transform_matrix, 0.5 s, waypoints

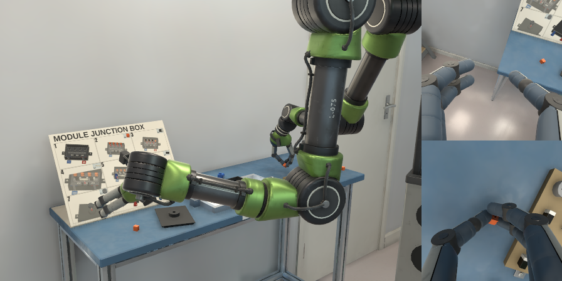R 561 -592 907, -6 -30 -95, -97 -22 14, 0, tips 0 -8 145, 12 3 144, -12 13 148. L 500 403 1054, 82 -2 -58, -3 -100 0, 45, tips 0 32 146, 12 -31 147, -12 -31 147. Base. Camera -227 1016 1434, 58 -78 -24, -80 -59 0
right matrix: 0.254 -0.965 -0.064 0.561 -0.927 -0.224 -0.300 -0.592 0.276 0.136 -0.952 0.907; gripper: 0.000; thumb: 0.000 -0.008 0.145; index: 0.012 0.003 0.144; middle: -0.012 0.013 0.148
left matrix: 0.578 -0.028 0.816 0.500 -0.014 -1.000 -0.025 0.403 0.816 0.003 -0.578 1.054; gripper: 0.045; thumb: 0.000 0.032 0.146; index: 0.012 -0.031 0.147; middle: -0.012 -0.031 0.147
base: 0.000 0.000 0.000

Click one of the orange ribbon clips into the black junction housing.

right matrix: 0.102 -0.995 0.004 0.561 -0.991 -0.102 0.083 -0.594 -0.082 -0.012 -0.997 0.897; thumb: 0.000 -0.003 0.143; middle: -0.012 0.003 0.144
left matrix: 0.578 -0.028 0.816 0.500 -0.014 -1.000 -0.024 0.403 0.816 0.002 -0.578 1.053; thumb: 0.000 0.032 0.145; index: 0.012 -0.032 0.147; middle: -0.012 -0.032 0.147
